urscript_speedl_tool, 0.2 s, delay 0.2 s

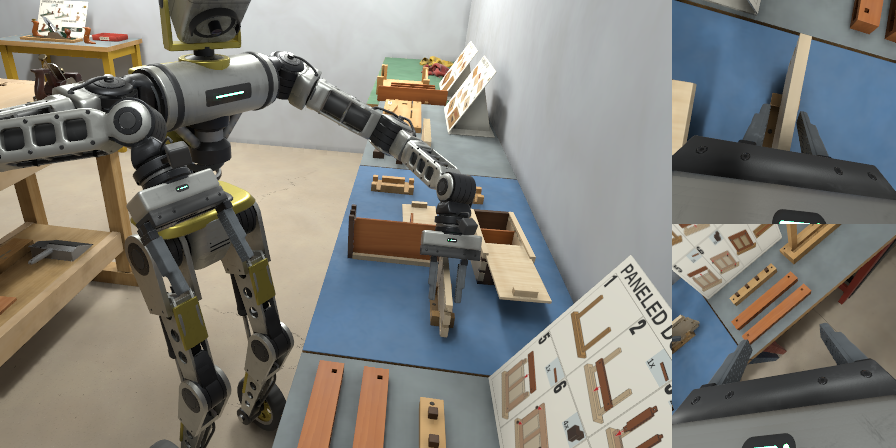R -145 355 551, 51 77 -40, -62 0 -79, 96. L 234 560 797, -8 87 -49, -99 0 15, 38. Base. Camera 611, 2 46 89, 100 -4 0

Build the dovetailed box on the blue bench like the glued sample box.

speedl(in_tool([0.000, 0.000, 0.000, 0.00, 0.00, 0.00]), a=5) # right
rq_move(33) # right
speedl(in_tool([0.000, 0.000, 0.000, 0.00, 0.00, 0.00]), a=5) # left
rq_move(254) # left
set_base([0.000, 0.000, 0.00])
